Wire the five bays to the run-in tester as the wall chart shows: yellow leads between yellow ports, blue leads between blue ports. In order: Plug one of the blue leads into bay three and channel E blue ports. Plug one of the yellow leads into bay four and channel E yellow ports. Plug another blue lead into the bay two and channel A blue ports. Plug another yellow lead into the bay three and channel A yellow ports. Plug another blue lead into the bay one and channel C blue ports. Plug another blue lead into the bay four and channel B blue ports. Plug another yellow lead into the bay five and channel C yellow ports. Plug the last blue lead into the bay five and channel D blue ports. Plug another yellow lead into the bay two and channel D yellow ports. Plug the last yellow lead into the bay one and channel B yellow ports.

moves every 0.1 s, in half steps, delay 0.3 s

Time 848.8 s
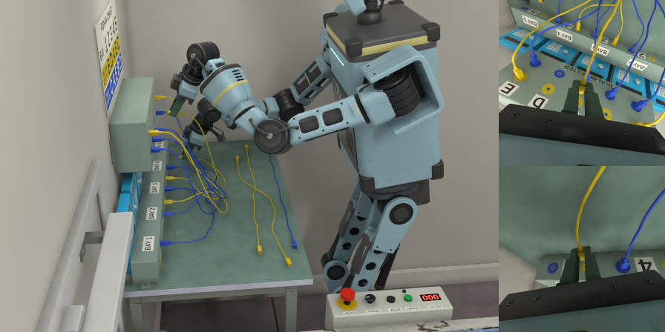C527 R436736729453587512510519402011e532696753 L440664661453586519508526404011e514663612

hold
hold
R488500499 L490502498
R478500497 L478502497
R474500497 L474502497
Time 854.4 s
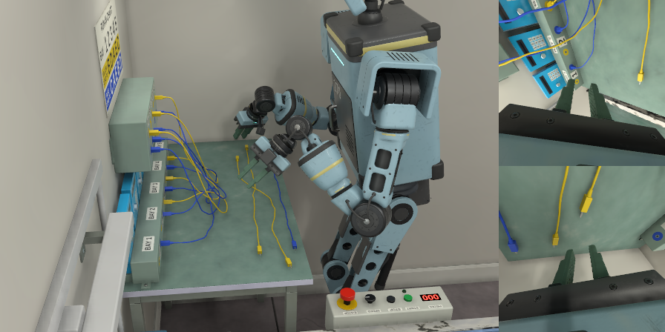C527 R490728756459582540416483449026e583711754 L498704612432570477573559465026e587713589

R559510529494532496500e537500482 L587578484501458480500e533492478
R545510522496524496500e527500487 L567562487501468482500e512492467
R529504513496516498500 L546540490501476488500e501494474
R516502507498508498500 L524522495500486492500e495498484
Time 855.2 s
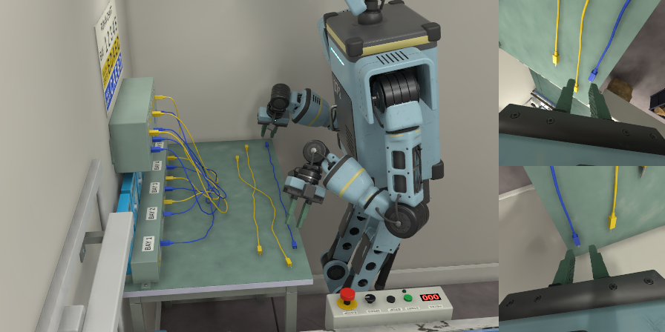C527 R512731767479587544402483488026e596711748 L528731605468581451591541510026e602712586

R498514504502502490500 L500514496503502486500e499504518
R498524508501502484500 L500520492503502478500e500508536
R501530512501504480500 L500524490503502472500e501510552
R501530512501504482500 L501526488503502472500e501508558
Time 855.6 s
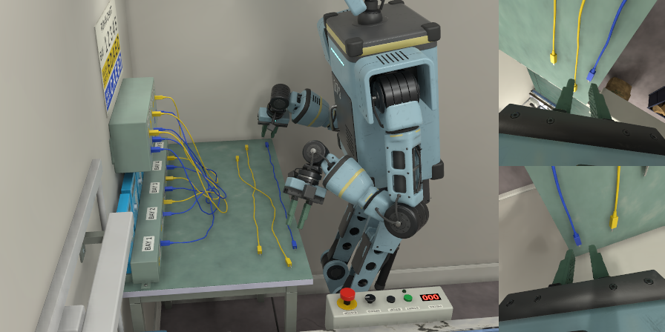C527 R512732767481587545402485488026e594712748 L528731605471583452592538509026e602712588

R498528508501502488500 L501528488501502476500e503504554
R500528506502500492500 L502528490501502486500e510502544
R500526504 L502528494502502494500e516500535
R500520504500500500500 L502524496e517498527
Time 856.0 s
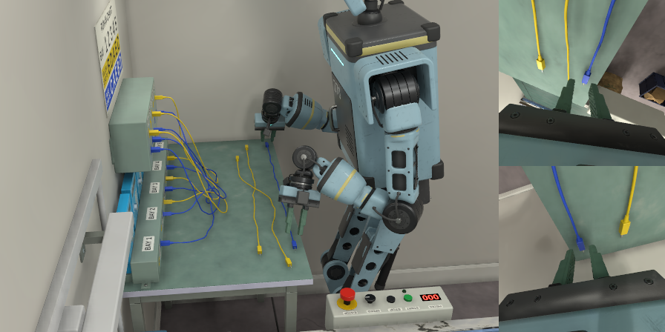C527 R512739769494589546400498491026e589712749 L528737603487588454598519509026e602714599

R500512502 L500516498e511498519
L500508500
hold
hold
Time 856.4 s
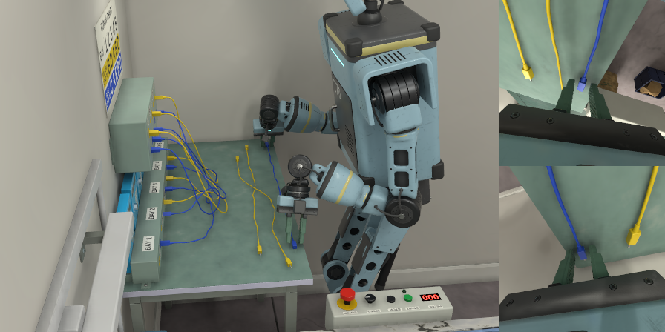C527 R512743770496588547400500491026e589712749 L528742601491589455599514508026e605713606

R502504500500500500474 L502504500500500500475
hold
L496504498
hold
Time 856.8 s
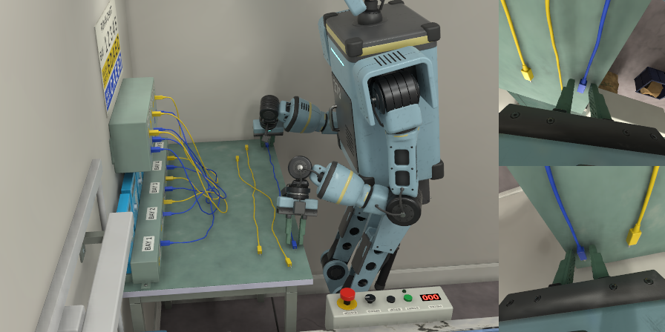C527 R512743770496588547400500491025e589712749 L528742601491589455599514508025e605713606

Le495500486
Le488500465
Le481500449
L494502498e479498443
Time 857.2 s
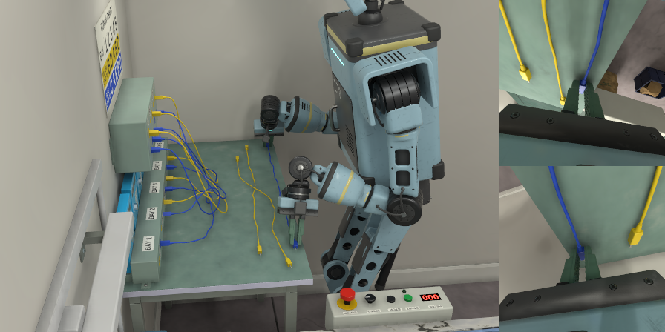C527 R513743770496588547400501491011e590712749 L529743601491589455599514508011e605713605

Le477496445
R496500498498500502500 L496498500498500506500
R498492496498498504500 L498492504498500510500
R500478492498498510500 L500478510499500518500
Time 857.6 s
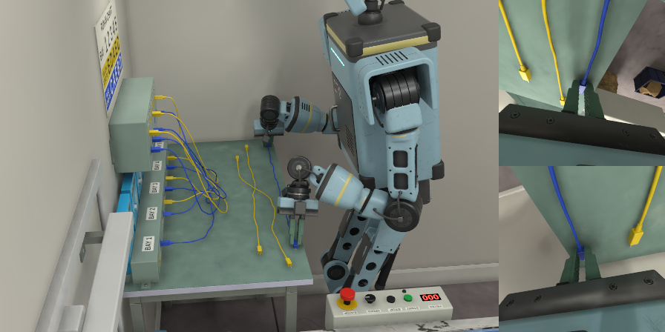C527 R513743770496588547400501491011e590712749 L529743601491589455599514508011e601713594

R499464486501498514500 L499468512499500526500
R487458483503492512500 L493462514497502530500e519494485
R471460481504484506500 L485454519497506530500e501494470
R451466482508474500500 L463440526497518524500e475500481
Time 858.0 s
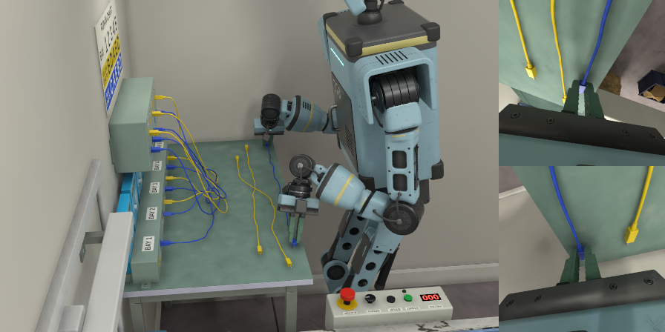C527 R512740769491588546401495490011e592712748 L528740603482587454597524508011e604712593

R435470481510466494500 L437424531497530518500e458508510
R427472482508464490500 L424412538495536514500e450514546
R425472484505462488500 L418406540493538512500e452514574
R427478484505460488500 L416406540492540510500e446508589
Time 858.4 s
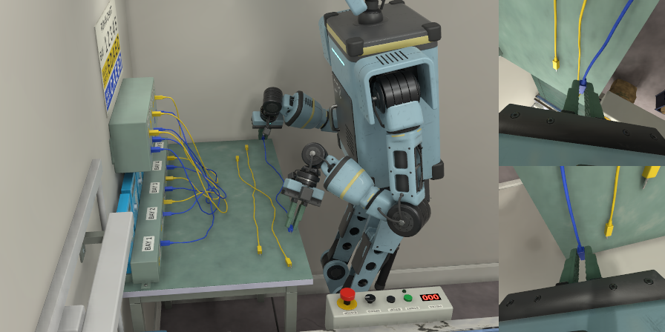C527 R504732765481586548404493475012e583712752 L522728607461581456590543498011e600713590

R425484482504460490500 L416404540492540510500e430500576
R425494482502460490500 L420416550490540508500e412494548
R425500484500458490500 L425430566490540504500e405488531
R427504484500458490500 L430446584490540502500e409480528
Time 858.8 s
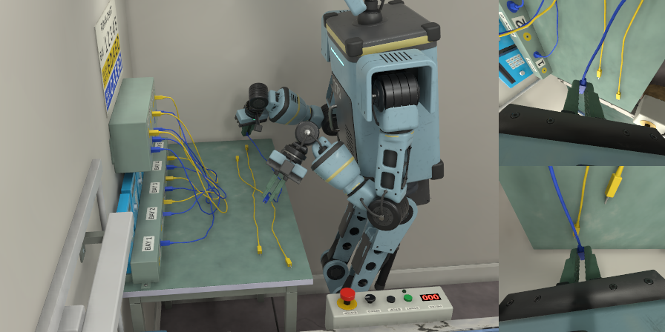C527 R488726761476585546415504448011e567709756 L504707616442574467581550470011e587714607

R427506484502460492500 L433458599492540500500e418476534
R427508484502460492500 L437466607492540498500e417470532
R427506484500458492500 L437466609492540496500e413462530
R427506484500458494500 L437466609492540492500e409452524
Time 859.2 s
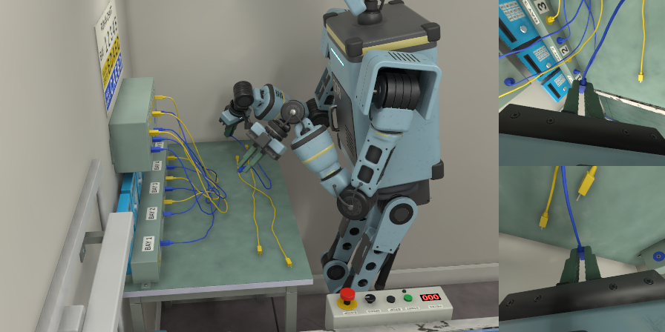C527 R471726758470587538435511424011e555705759 L488692632431570481566549444011e567710615

R427508484502458496500 L437468611494540490500e403440517
R427508484504460498500 L435468607495540488500e409434522
R431510483504460498500 L435470601495540486500e413426520
R439512487504462500500 L426476582497540484500e412418502
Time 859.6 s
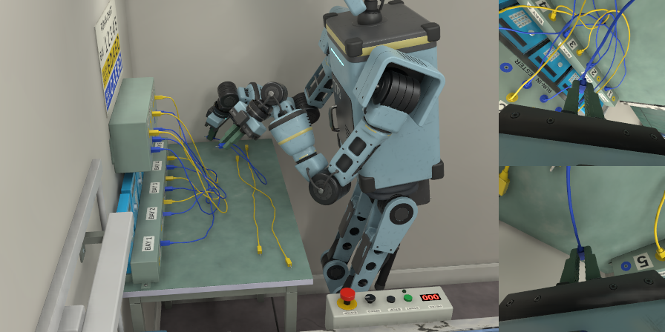C527 R455728754465589529463515409011e544700761 L474685656431572497548542423011e546699620

R449514488504464502500 L410482552497540484500e417412488
R461520490504470504500 L405490525499536486500e429414479
R470520491502474506500 L408492506501530486500e443422485
R478518495502480506500 L426496500502522490500e462440496
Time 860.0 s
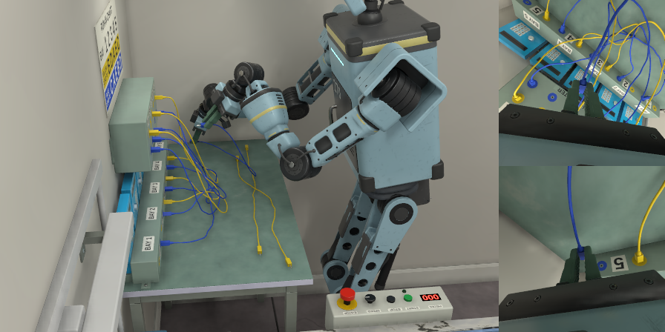C527 R441731751459589521491519402011e536695761 L458679676440579513526534410011e527681622

R486514497502486504500 L450500498502514494500
L474498499502508498500
R500502500500498500500
L498502498
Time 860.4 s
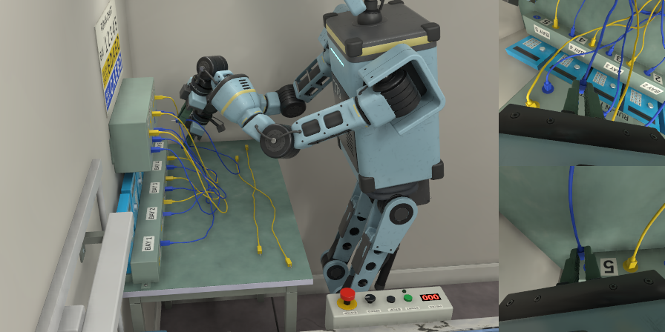C527 R435735750453587515508521403011e535694761 L440677678451584523510532406011e518667621

hold
hold
hold
hold
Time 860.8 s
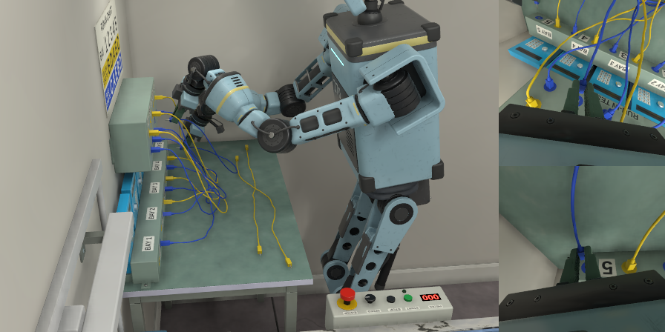C527 R434735750452587515510522403011e535694761 L438677678452584525508533406011e517667621

R490500498 L490502498
R478500497 L480502497498500498500
R472500497 L474500497
R474500497 L474500497
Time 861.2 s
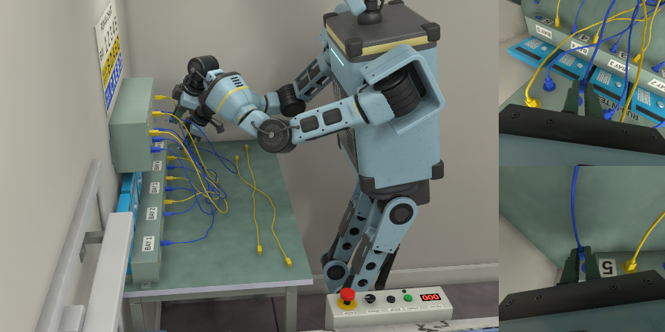C527 R434735750453587515510522403011e534694761 L438677678452584525508533406011e517666621

R478500497 L478500497
R482500497 L482498497
R484498497 L484500499
R488500499 L486500499
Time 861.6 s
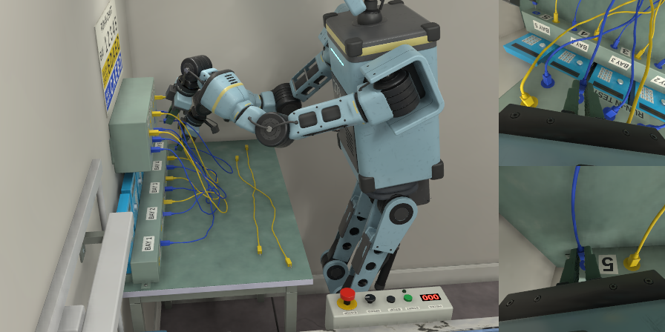C527 R429735749453587515510522403011e529691758 L433678678453585524509532406011e515661623

hold
R494502500
hold
hold
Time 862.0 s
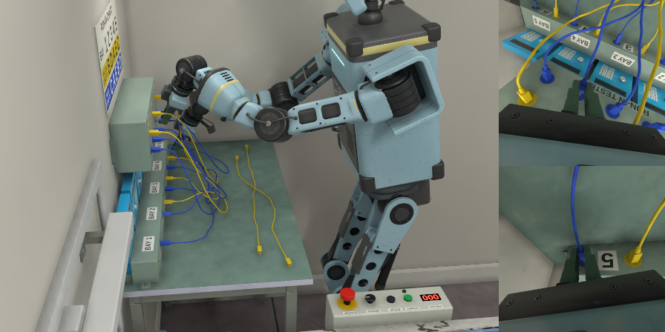C527 R426735749453587515509522403011e527690756 L430677677453585524508532406011e515659624

R488502499 L490502498
R482502499 L482502499
R480502497 L478502497
R478502497498498502500 L480502497
R478502497 L480502499
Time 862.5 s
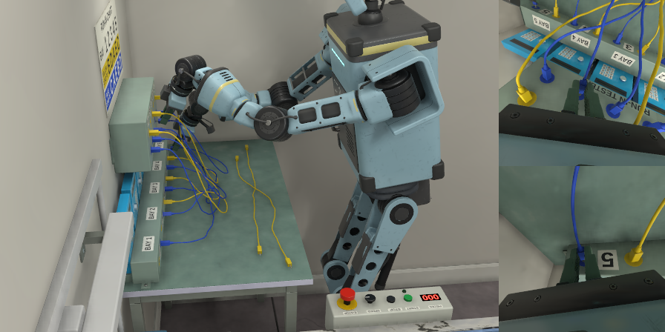C527 R425735749453587515509522403011e526689755 L429677677453585524508532406011e514657624

hold
hold
L490502498
R486502499
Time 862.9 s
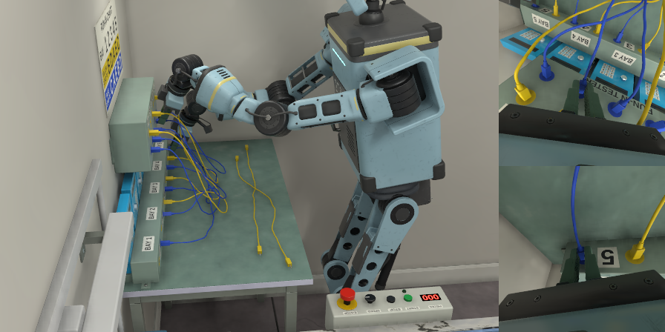C527 R424735749453587514510521403011e524688754 L427677677454585524509532406011e514655625

hold
hold
R494502498 L496502500
R500502500 L500502500
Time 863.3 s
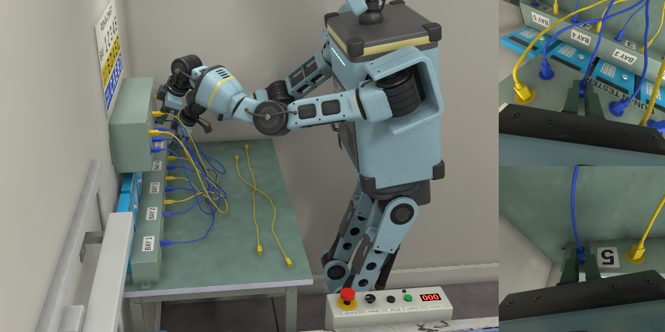C527 R424735749453587514510521403011e524688754 L427677677453585524509532406011e514655625

R502502500 L502502500
hold
hold
R500502498500500500515 L500502498500500500515
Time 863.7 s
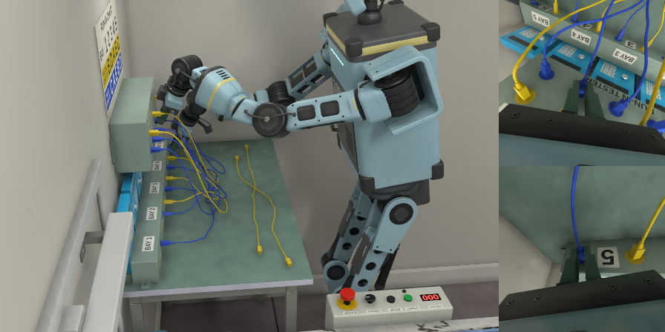C527 R424735749452587514510521403011e526689755 L427677677453585524509532406011e514657624

hold
hold
R500498502
R502498502 L502496502
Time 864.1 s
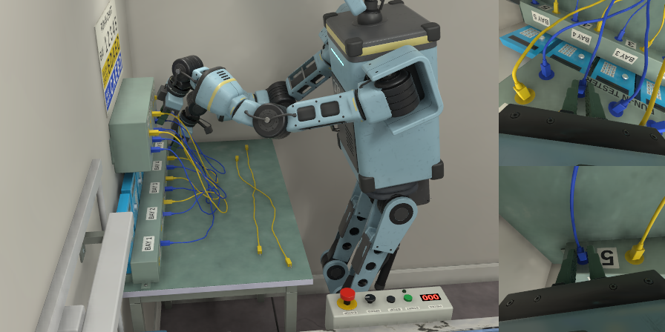C527 R424736749452587514510521403026e526689755 L427678677453585524509532406026e514657624

R506494502 L512490499
R514488499500502500500 L526484497500498500500
R524478499498508500500 L550482496500490504500
R532470498496514500500 L576484496500482508500
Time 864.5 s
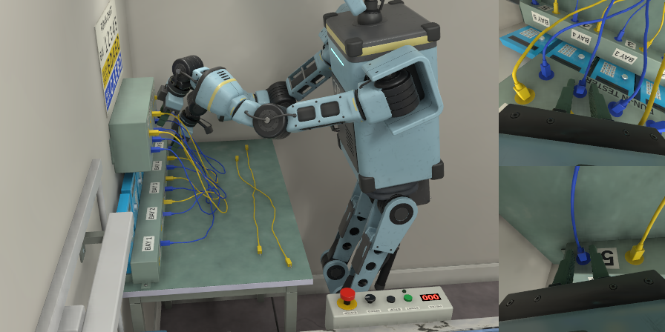C527 R424735749452587514510521403026e526690756 L428676677452584525508532406026e514658624

R534464500494522502500 L594492495500474510500
R536464500492530502500 L604502493503468512500
R536464500490536502500 L597512471503464514500
R538466498488540505500 L581524438503460514500e544572460
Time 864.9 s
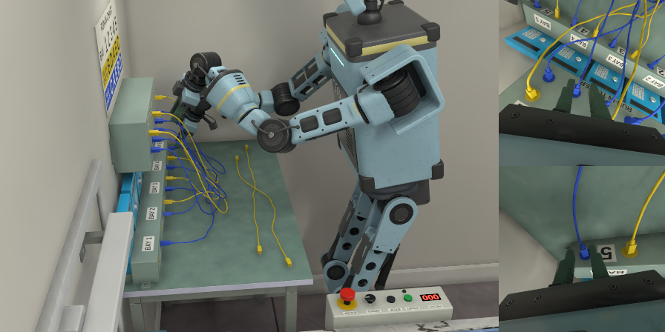C527 R431729749453587516499518402026e530692758 L443673676445582518518533407026e519671621

R544476494490544504500 L568534409505458512500e549568442
R548492492492544506500 L559540389507458512500e555568433
R552502489492544508500 L554540383507458512500e561562431
R556514489490544506500 L554546381506458510500e567556433
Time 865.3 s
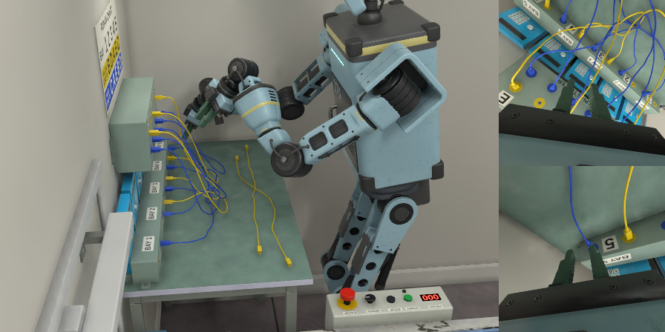C527 R439722748456586523470510405026e535696756 L462678664434575503540539417026e530687613

R553510487490542508500 L554540381508458508500e569548435
R555516487492542510500 L552542381508458504500e571542436
R555514487492542510500 L554544379508458502500e573536440
R555512485492542510500 L554542379508456502500e577528442
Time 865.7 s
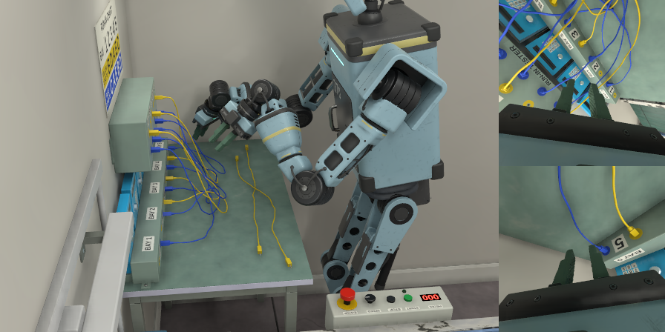C527 R451723745459586531441501420026e542703751 L474687638430570487560548435026e544699598

R557516485493542512500 L556548385508456500500e580524450
R555514487491542512500 L561552395508458498500e584522458
R555516487491540512500 L574566410508458494500e591522470
R551512487491538512500 L583576430508458492500e597518481
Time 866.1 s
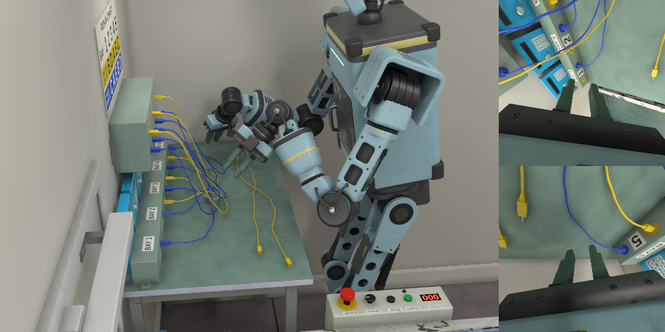C527 R463726742462584539419489443026e552708743 L486696613436571470576552461026e561706585

R548510490490534510500 L587584442508458492500e611522513
R542510492492530510500 L589586446508458490500e625526558
R540512492492528510500 L588582452505460488500e620520586
R536508492492526510500 L578572456502464490500e600506583
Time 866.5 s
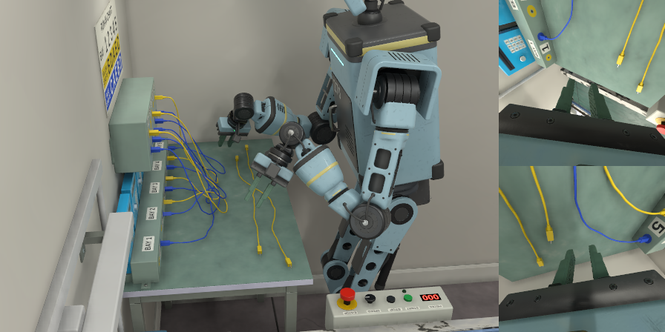C527 R475728739465584542408477469026e562712736 L503712596452576458586549490026e583711582

R530508493494520506500 L560558465502472492500e569498553
R520506495496514504500 L541540476502480492500
R510502498 L521522487
R504502500498502502500 L508510498500496498500
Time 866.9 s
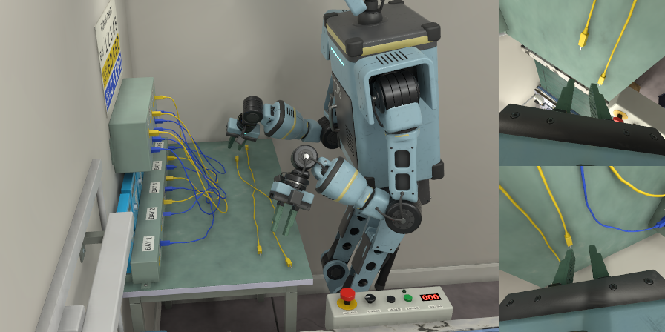C527 R483731738467584544406469488026e570714731 L520728587470581450589543515026e605713597

hold
R500500500500500500500
hold
R498504500502500496500 L500504498500500496500
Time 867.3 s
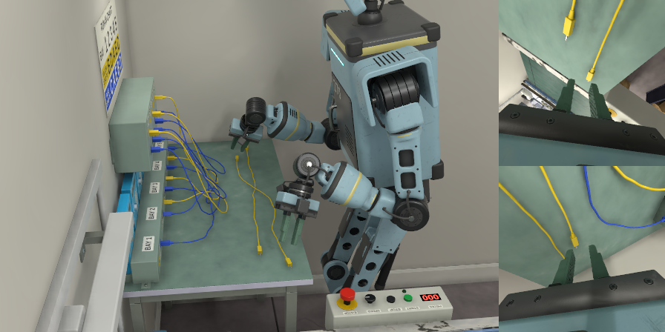C527 R484731737467584544406467492026e571714730 L523731585474582449589541520026e607713598

R498510504502502492500 L500508494504500490500e487504513
R498518508501504486500 L500516490505498482500e477506527
R498524510501506478500 L499522488505498476500e468506536
R496526510501506478500 L499526488505498474500e464506538
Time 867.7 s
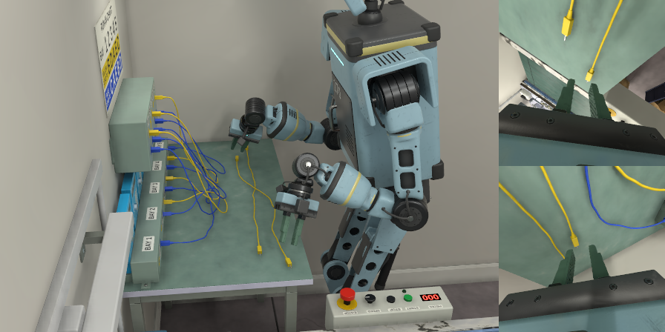C527 R484732738470584545405470492026e570714730 L523731584477583449591537520026e606713599

R498530510501504480500 L499526488507498474500e464504536
R500528508499502486500 L502526490505498482500e476502535
R500526506 L502528492502498492500e492498536
R502526506 L504528494500500496500e502498532
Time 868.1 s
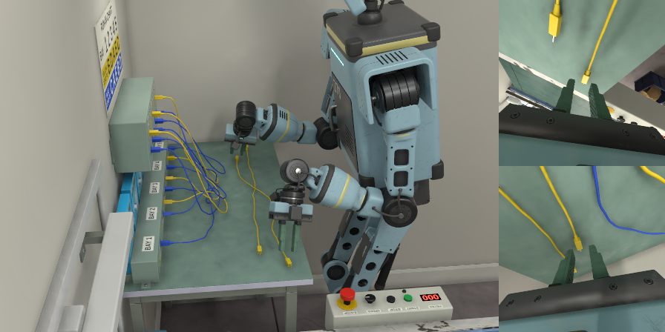C527 R484738740486587547401486496026e564713729 L523737582494588453596518523026e598714607

R500514504 L502518496e503498524
R498510502 L502512498e505498516
hold
L500504500
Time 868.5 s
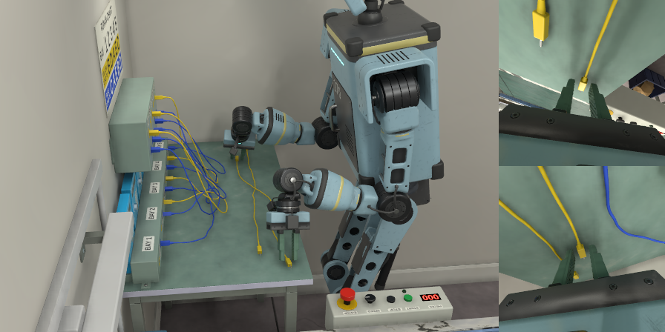C527 R484743741488588546401488497026e564713730 L523742580498589454596514523026e598714614

hold
R500504500500500500474 L500504500500500500474
hold
hold
R496502500
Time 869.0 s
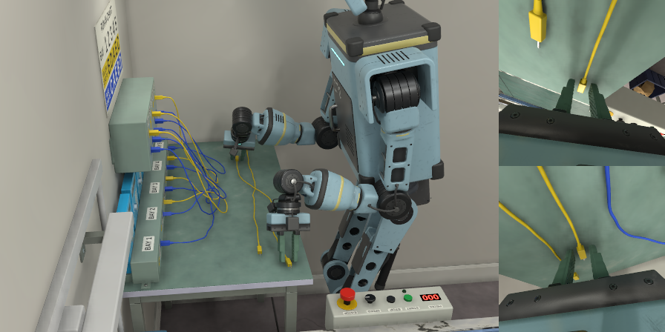C527 R484743741488588546401488497026e564713729 L523742580498588453596514523025e598714615

hold
R494498508500500502500 L494498504500500504500
R495494518500500504500 L493494512498500508500e508500494
R498484536500498504500 L491486528497500514500e517500483
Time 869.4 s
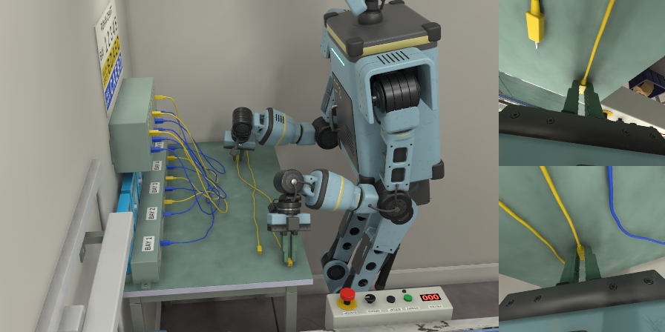C527 R484743741489588547401489497011e564713729 L523743580499589454596514523011e598714615

R500476550500498504500 L490476545495500520500e521500483
R505466552498494506500 L487470555493500522500e519500485
R508460546498488508500 L485470555493500524500e513500475
R515446525501478514500 L478466547495508520500e499502474
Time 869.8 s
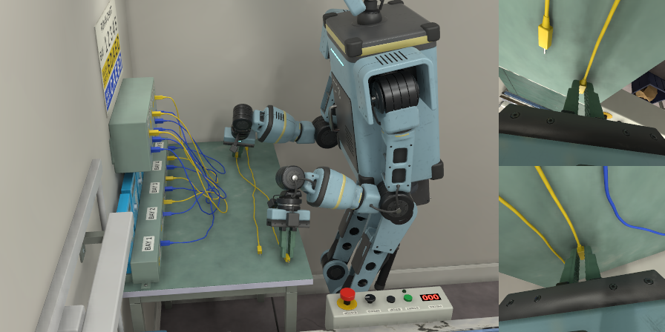C527 R483740748485587546401486496011e564713734 L521740586490587452594524523011e601714613

R524434501501464518500e556502545 L468462538494518510500e481504483
R523422477499456520500e552498544 L453452526492530500500e460504492
R510418457499454520500e530496533 L439444517492542492500e446502507
R491422436499454516500e497496518 L431452517493548488500e439502515
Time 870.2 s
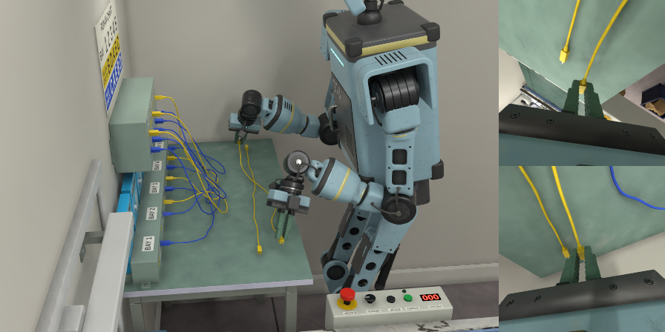C527 R487728754469585542405476479011e573713743 L516732597475582449591538515011e600714608

R474422417499454512500 L427462524491548488500e437500513
R465418408500454510500 L423474532491548488500e434496507
R463418406500456510500 L420486540491550486500e436492509
R463420406500456510500 L420490544491550488500e436490505
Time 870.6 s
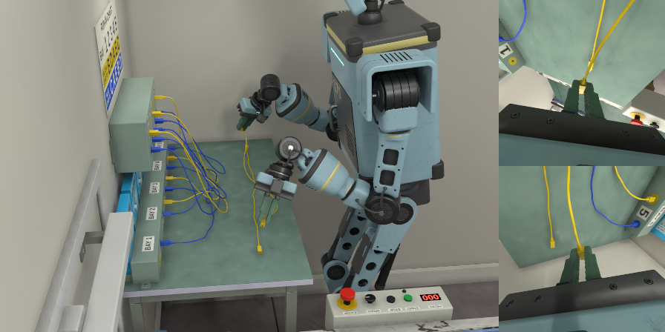C527 R486710740447580526422465448011e573713747 L502721601463581454593531481011e587714610

R461424404500456510500 L422490544491550488500e434488495
R459426404500458510500 L422492542491548488500e429484487
R455426404502458510500 L418494536493548488500
R453430402504458508500 L417502526493550486500
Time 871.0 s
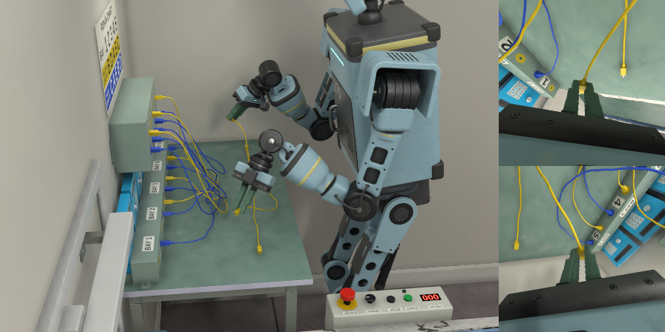C527 R478693719435576507446461425011e555710743 L485719611456582464582520446011e573712611

R453432402502458506500 L416506512493550488500
R451434404504458504500 L420516500494546490500
R449436408506460502500 L432526493494542490500
R436450425508462494500 L445536489494538490500
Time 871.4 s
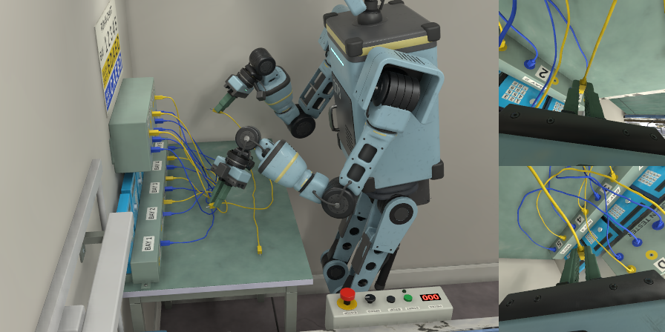C527 R467677698432572487475461412011e536702733 L466719617452584476557509418011e557707607

R419468448511466485500 L455542486494536492500
R412484468513472481500 L461546484494534492500
R415492478513476481500 L465546484496532492500
R431496487511482485500 L471538485496526494500
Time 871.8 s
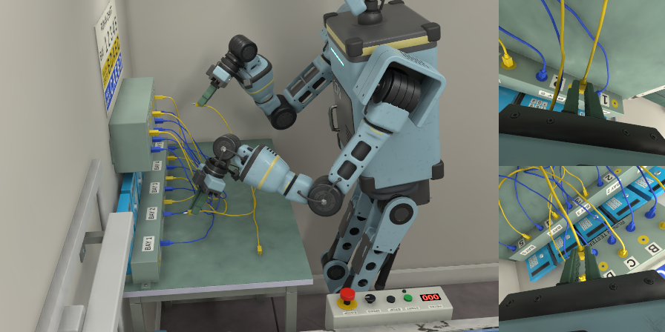C527 R453666682442577475499468405011e519687725 L453726615452587485530501405011e549703600

R454498494508488490500 L479526489498518496500
R474500497504494494500 L490514494498510498500
R490500500
hold
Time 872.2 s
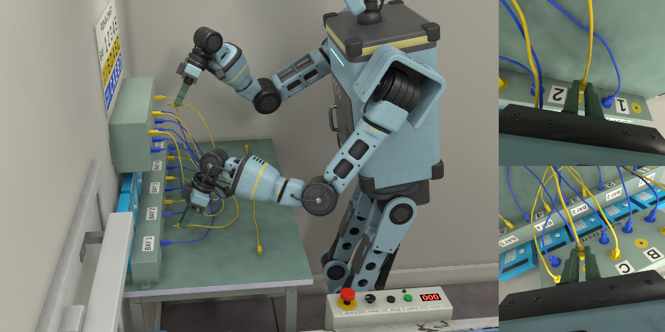C527 R438665678455586474509476403011e508672722 L446734612454588492511497401011e545700596

hold
hold
hold
R488502501 L490500498
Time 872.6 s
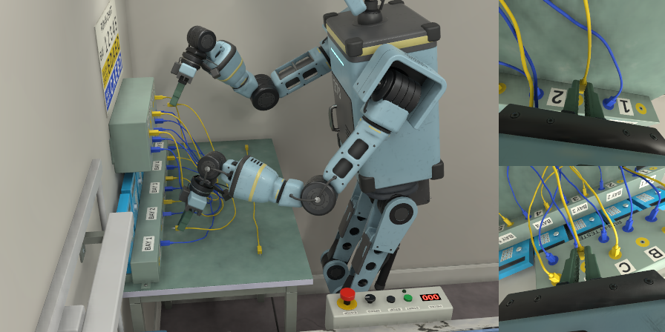C527 R437665678456586474510476403011e508671721 L446734612454588492510496401011e544699596

R478502499 L480500499
R474500497 L478500499
R474500497 L480502497
R478500499 L482500497
R482498499 L484500499
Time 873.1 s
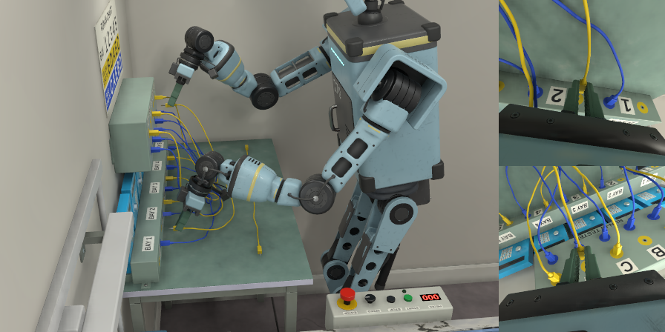C527 R434665678456586474510476403011e507669721 L443734612454588492510496401011e542698597

R484500499 L486500499
R488500499 L488498499
R492502500
L494498500500500500500
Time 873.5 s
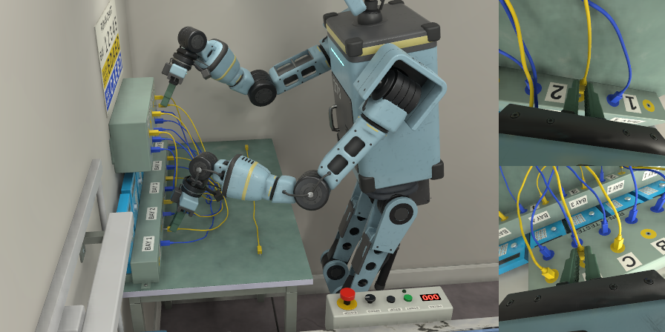C527 R429665678456586474510476403011e505666720 L439735611454588492510496401011e539695597

R494502500
hold
R494502500
R490502500 L490500498
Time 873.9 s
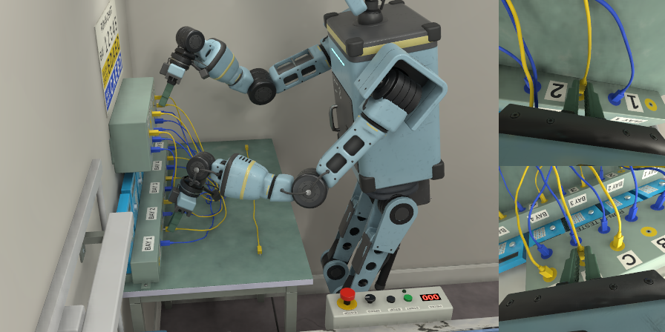C527 R429665678456586474510476403011e505666720 L439735611455589492510496401011e538695598

R484502499 L482500499
R480502499 L478500499
R476502499 L478500499
hold
